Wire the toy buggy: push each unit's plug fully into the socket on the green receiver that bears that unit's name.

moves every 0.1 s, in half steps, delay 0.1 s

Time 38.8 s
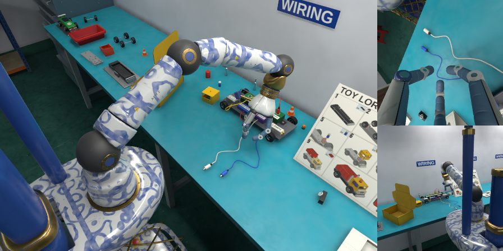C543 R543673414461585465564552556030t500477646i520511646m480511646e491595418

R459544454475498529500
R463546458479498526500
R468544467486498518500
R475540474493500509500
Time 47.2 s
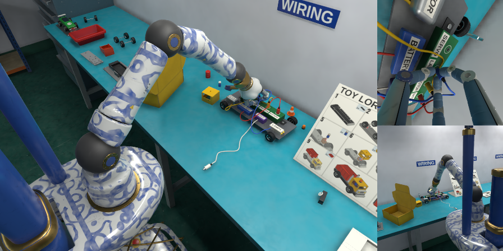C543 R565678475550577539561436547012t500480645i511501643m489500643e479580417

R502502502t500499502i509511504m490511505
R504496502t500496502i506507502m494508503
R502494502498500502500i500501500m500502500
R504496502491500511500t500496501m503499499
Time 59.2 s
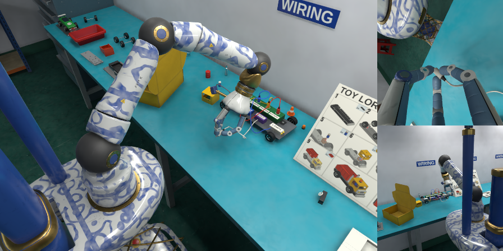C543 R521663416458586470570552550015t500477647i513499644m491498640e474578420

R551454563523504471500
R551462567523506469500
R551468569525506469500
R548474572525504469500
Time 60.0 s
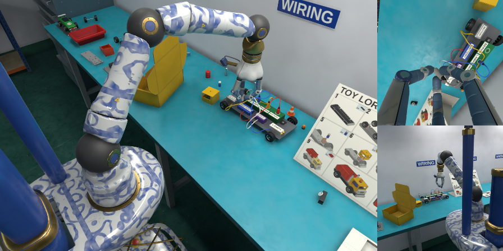C543 R544650445499600504584499554015t500477647i513499644m491498640e468571417

R534508577525506467500e477500514
R530514573525506467500e475498513
R525520572525504469500e479500510
R521528568525504467500e481500512
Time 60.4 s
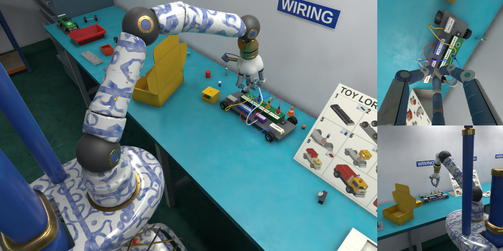C543 R552650461521596520583472548015t500477647i513499644m491498640e465572419

R515534567525504467500e483502510
R510540561525504467500e491502507
R510548555525504469500e504506504
R507560550520504476500
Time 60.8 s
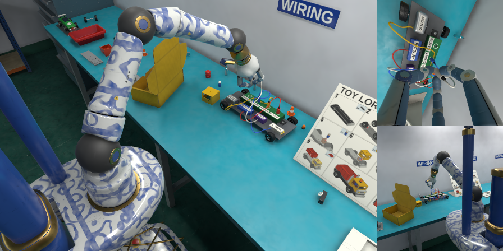C543 R557656476542584535575446539015t500477647i513499644m491498640e462572421

R504570542512502483500
R503566530
R502556516
R501534506502500500500
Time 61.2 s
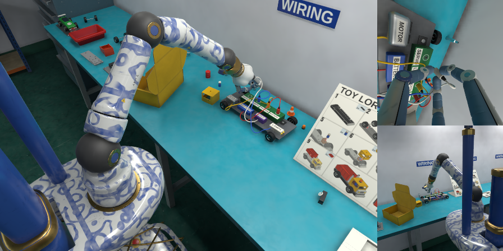C543 R559669485553574541568434532015t500477647i513499644m491498640e467577423

hold
R500502498500500500500
R498500500
hold
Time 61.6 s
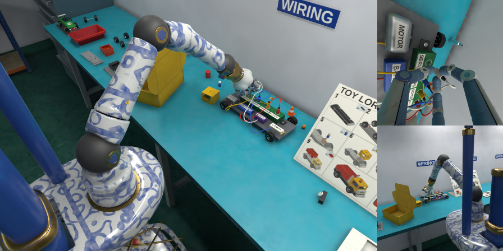C543 R559673485553574542568433532015t500477647i513499644m491498640e470578423

hold
R502510498
R502518500
R502520500
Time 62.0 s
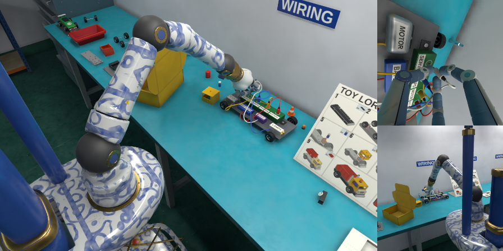C543 R559674485553574542568433532015t500477647i513499644m491498640e471579423

R500516500
R500514500
R500514500
R500516498
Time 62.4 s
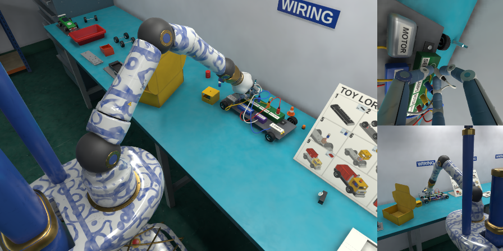C543 R559677485553574542568433532015t500477647i513499644m491498640e473580422

R500520498
R500520500t500498501
Rt500496502i480496490
Rt500494502
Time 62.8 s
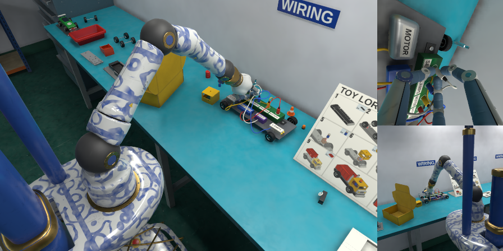C543 R559678485553573542567433531012t500481645i514502644m491499640e475580421

Ri480495489
hold
hold
R502510502t500496501i487496493m513497492
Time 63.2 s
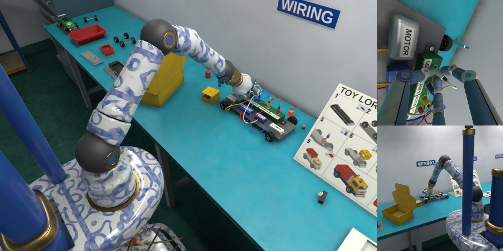C543 R559678485553573542567433531012t500481645i514502644m491499640e475580421

R502504502t500499501i497499499m503499499
R502500502t500501500i499500500m501500500
R502498500498500500500t500501500i499500500
R502498502491496507500m501500500
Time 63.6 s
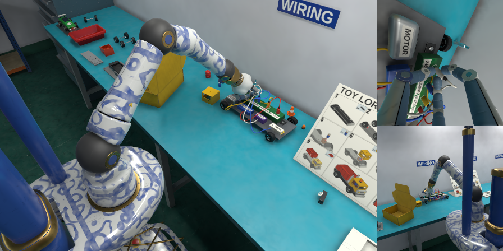C543 R559678485553574541568434532014t500481645i516502645m491499640e474581422

R502494504483492514500
R501492506478490518500e463542554
R500494504476490519500i497500499e484544540
R500494504476490519500t500501500i496500499m502501499
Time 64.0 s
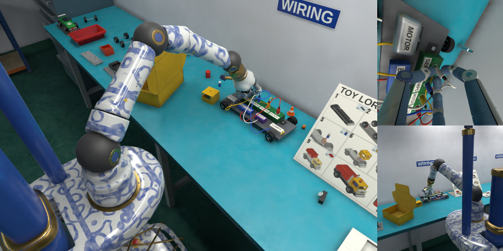C543 R559678486543584535572445543014t500481645i516502645m490498641e468586430

R500494504478492518500t500502500
R502496502478492520500i496499499m503501499
R500496502480490518500
R500498500487494511500i496499498
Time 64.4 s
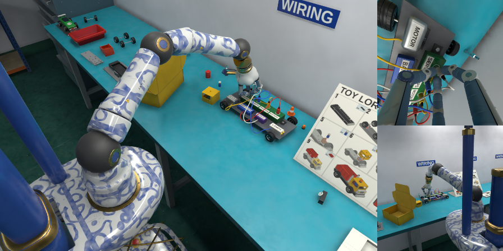C543 R558677486528593522575464555012t500483645i515502645m490499641e471595434

R500498500494498505500m504501498
Ri495499498
hold
Rm505501498
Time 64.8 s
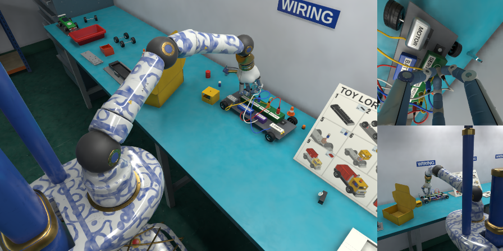C543 R558677486525595519575469558012t500483645i515502645m490499641e474599434

Rt500499502i498506501m495511506
R498496504t500501502i499506501m494511506
R499496506t500503501i500505501
R501498506t500505500
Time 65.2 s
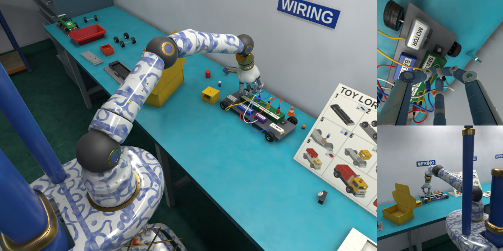C543 R558676487525595519575469558016t500483647i514507646m486508646e474599434

Rt500505500m498501501
Rt500505500m499500500
Rt500505500
Rt500505500
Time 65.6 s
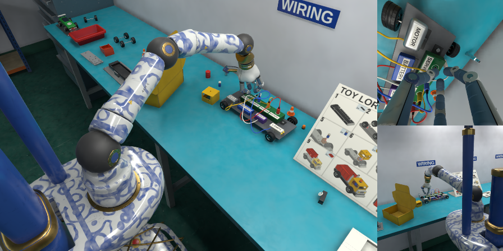C543 R558676487525595519575469558014t500490647i514508646m484510647e474599434

Rt500505500
Rt500503498i495497498m505497498
Rt500513492i482489490m518489490
R498500496t500501500i497498500m503498500
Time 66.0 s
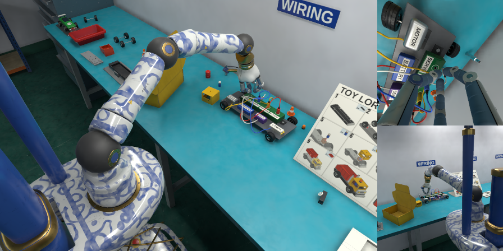C543 R558676487525595519575469558006t500496645i511507645m487508645e474599434

R497502492i500500502m499500503
R497506494t500499502i499499502m499500503
R500510498i497498501m502499501
R500516500i495497500m504498500
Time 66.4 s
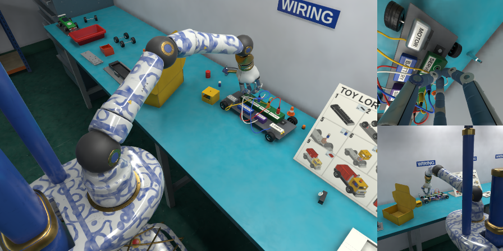C543 R558678486525595519575469558003t500495647i509506647m489506647e474599434

R498518498i494497499m505497500
R498518498i495497499m505497500
R498516498m506497499
Rt500505498i493495496m506497497
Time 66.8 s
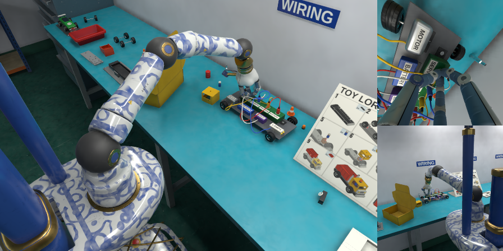C543 R557680486525595519575469558000t500495647i508505648m492505648e474599435

R500512500t500503498
Rt500513492i480488486m518489487
Rt500525482i466479469m532481470
R502506500t500529477i463477461m535478463
R502488500t500518486i473482475m526483476
